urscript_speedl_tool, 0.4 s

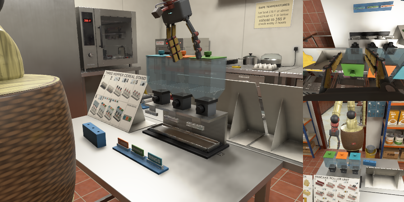R 123 48 843, 29 95 13, -66 10 74, 82. Base. Camera 435, 0 24 97, 100 2 0

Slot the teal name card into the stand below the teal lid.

speedl(in_tool([0.173, 0.033, 0.159, -0.02, -0.37, 0.03]), a=5)
rq_move(94)
set_base([0.000, 0.000, 0.000])
